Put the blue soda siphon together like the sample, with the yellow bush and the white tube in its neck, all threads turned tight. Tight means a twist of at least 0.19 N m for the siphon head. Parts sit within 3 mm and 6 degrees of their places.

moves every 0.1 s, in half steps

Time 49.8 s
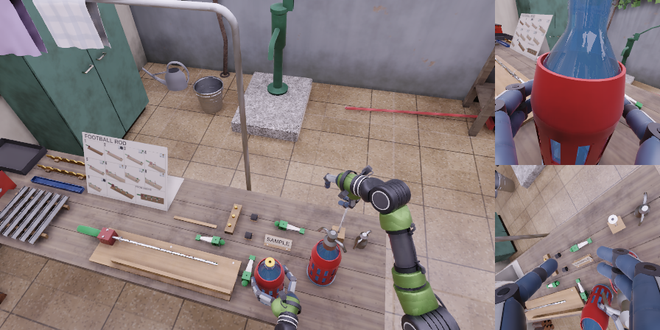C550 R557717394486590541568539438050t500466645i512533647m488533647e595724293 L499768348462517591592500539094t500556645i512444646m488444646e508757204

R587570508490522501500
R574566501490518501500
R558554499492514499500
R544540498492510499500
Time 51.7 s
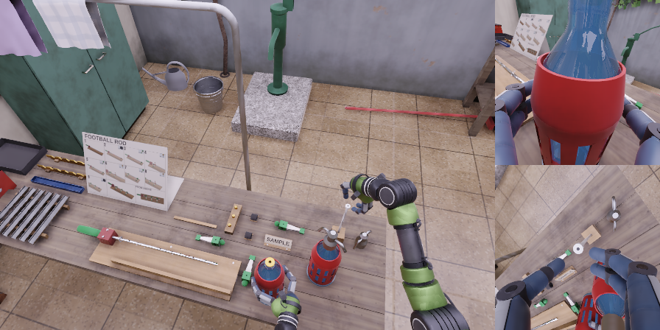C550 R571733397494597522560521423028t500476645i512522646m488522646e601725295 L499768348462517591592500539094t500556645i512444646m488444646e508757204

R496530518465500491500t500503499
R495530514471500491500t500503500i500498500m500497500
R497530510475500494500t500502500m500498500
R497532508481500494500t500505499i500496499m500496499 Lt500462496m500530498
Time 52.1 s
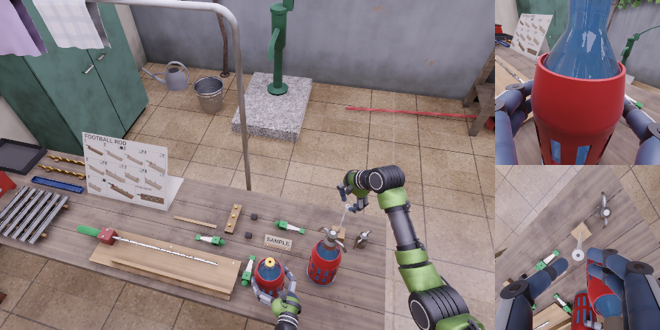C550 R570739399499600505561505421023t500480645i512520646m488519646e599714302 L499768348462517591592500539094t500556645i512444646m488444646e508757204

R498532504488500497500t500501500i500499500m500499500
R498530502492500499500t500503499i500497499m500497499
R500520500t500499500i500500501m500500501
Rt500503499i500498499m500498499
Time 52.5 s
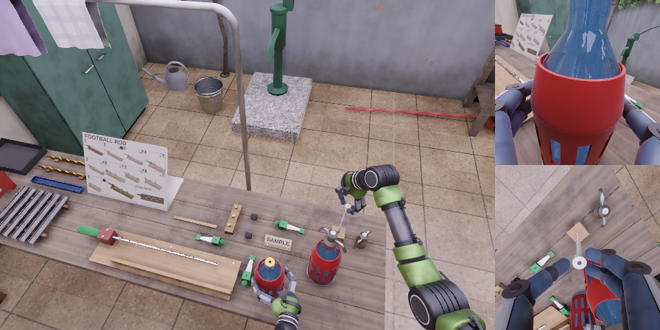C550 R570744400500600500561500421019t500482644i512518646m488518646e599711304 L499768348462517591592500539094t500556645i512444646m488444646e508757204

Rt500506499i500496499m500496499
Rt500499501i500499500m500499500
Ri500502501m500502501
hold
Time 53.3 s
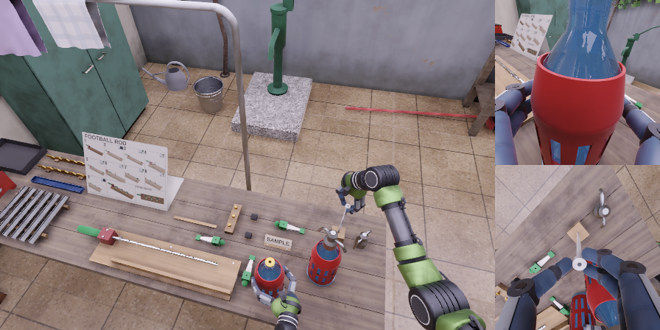C550 R570744400500600500561500421011t500486646i512514647m488513647e599711304 L499768348462517591592500539094t500556645i512444646m488444646e508757204

Rt500501500i500494500m500495500
R500498498t500504498i500497498m500497498
Rt500510496i500494497m500494497
Rt500516492i500491495m500491495
Rt500515493i500490495m500489495
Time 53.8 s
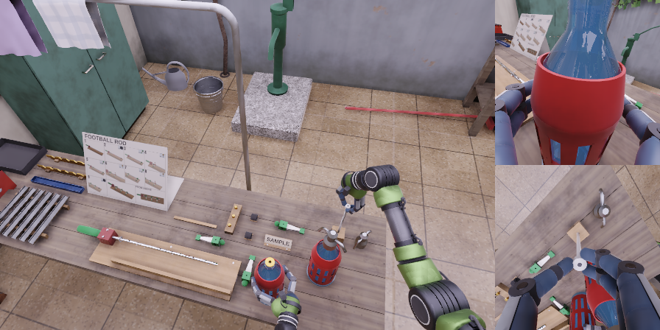C550 R570744400500600500561500421007t500488645i512512646m488512646e599711304 L499768348462517591592500539094t500556645i512444646m488444646e508757204

Ri500489495m500488495
hold
Ri500489496
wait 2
R500462498
R500424498
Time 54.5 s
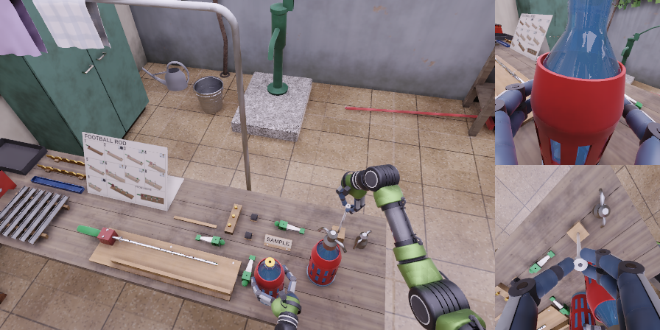C550 R570743400500600499561500421007t500488644i512512646m488512646e599710305 L499768348462517591592500539094t500556645i512444646m488444646e508757204

R498386498
R494372497500498498500
R475368492500494500500
R453372488502490500500
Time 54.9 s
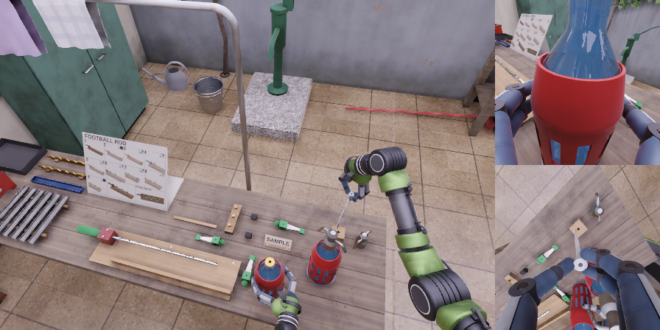C550 R570726400500600500562500421006t500488644i512512646m488512646e597702309 L499768348462517591592500539094t500556645i512444646m488444646e508757204

R430384480502486500500
R414394476502484500500
R403406468500482500500
R396414463500480502500
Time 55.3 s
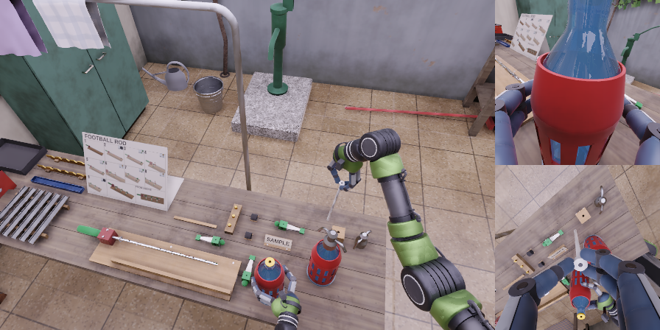C550 R555704396500600501569501427006t500488644i512512646m488512646e590691311 L499768348462517591592500539094t500556645i512444646m488444646e508757204

R394420457500480502500
R393422453500480502500
R397422447500480500500
R402420438500480500500
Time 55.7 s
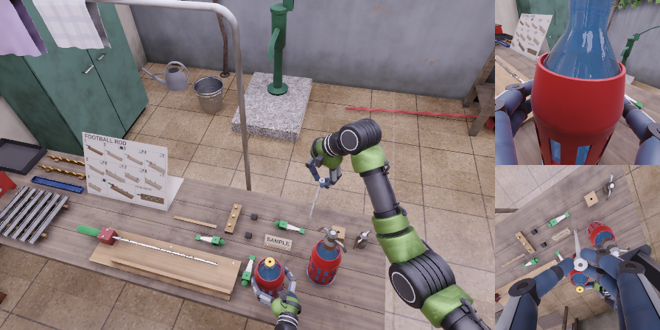C550 R537691389499600501577501436006t500488644i512512646m488512646e580681310 L499768348462517591592500539094t500556645i512444646m488444646e508757204

R409420430500480498500
R413420423500482498500
R417422419498480500500
R418428415498478500500
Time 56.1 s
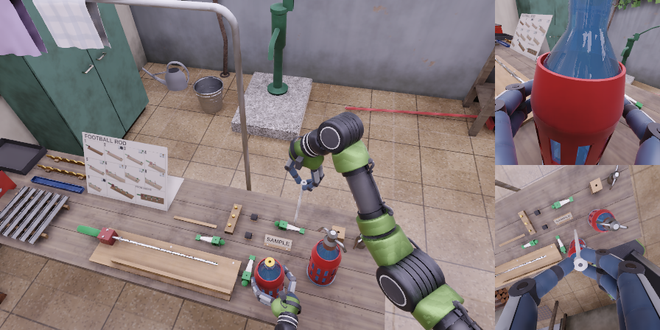C550 R521677377500600501584500445006t500488644i512512646m488512646e570674307 L499768348462517591592500539094t500556645i512444646m488444646e508757204

R420434409498476500500
R421440403500474500500
R421454399500472500500
R425472400500472500500
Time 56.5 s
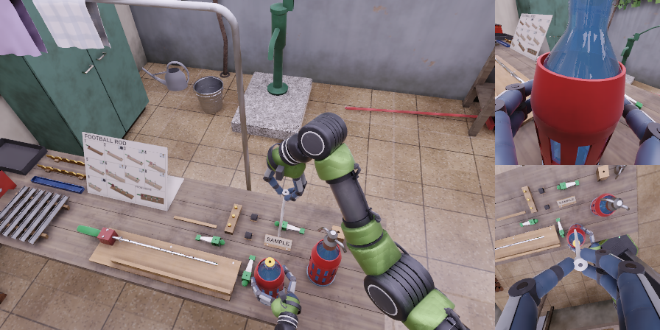C550 R507667361500600501591500459006t500488644i512512646m488512646e561669301 L499768348462517591592500539094t500556645i512444646m488444646e508757204

R438508415498476500500
R456540438498482500500
R477558464
R493558485
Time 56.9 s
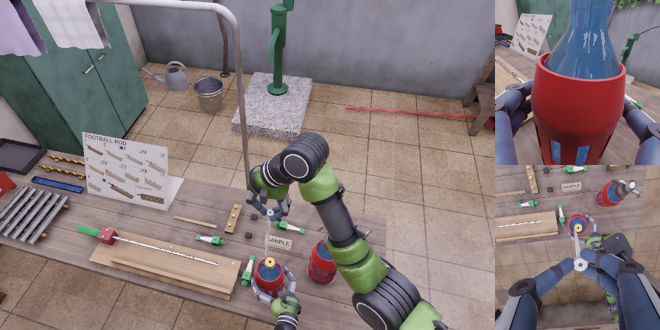C550 R499669349500600500595500469006t500488644i512512646m488512646e555675296 L499768348462517591592500539094t500556645i512444646m488444646e508757204

R499538494
hold
R502504498
hold
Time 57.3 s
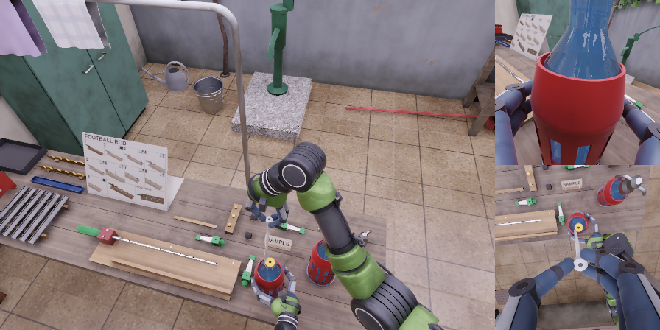C550 R498676348500600500595500470006t500488644i512512646m488512646e556679295 L499768348462517591592500539094t500556645i512444646m488444646e508757204

hold
Rt500512495m500487495
hold
hold
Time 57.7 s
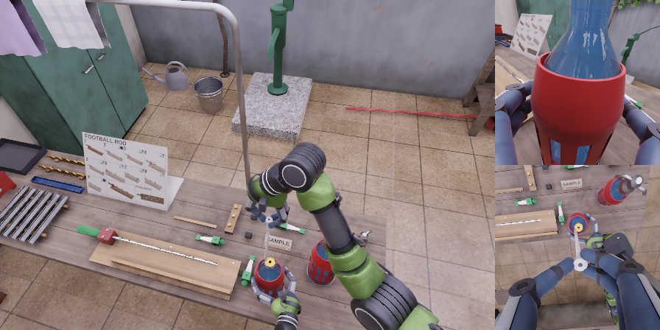C550 R498676348500600500595500470006t500488644i512512646m488512646e556679296 L499768348462517591592500539094t500556645i512444646m488444646e508757204

R504498500
R506498499
hold
R504500498
hold
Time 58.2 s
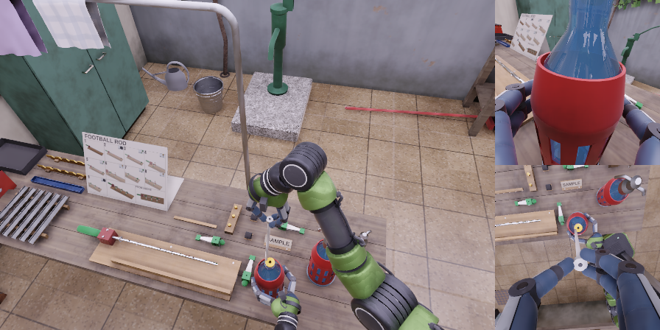C550 R498676349500600500595500470006t500488645i512512646m488512646e556679296 L499768348462517591592500539094t500556645i512444646m488444646e508757204

hold
hold
hold
hold
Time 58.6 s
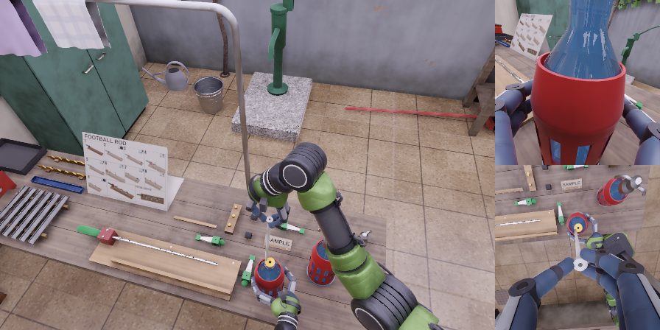C550 R498676349500600500595500470006t500488645i512512646m488512646e556679296 L499768348462517591592500539094t500556645i512444646m488444646e508757204

hold
hold
hold
hold
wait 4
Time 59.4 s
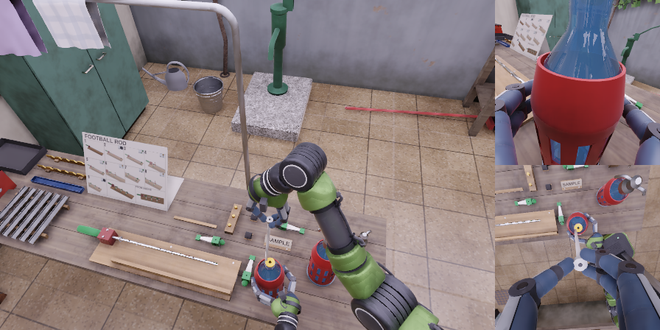C550 R498676349500600500595500470006t500488645i512512646m488512646e556679296 L499768348462517591592500539094t500556645i512444646m488444646e508757204

R504500498
R508504499
R510506499
R512506499
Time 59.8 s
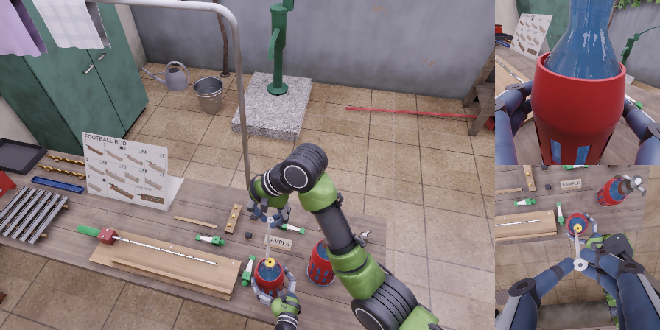C550 R499677349500600500595500470006t500488645i512512646m488512646e556680296 L499768348462517591592500539094t500556645i512444646m488444646e508757204

R512506499
R512506499
R510508499
R510508499
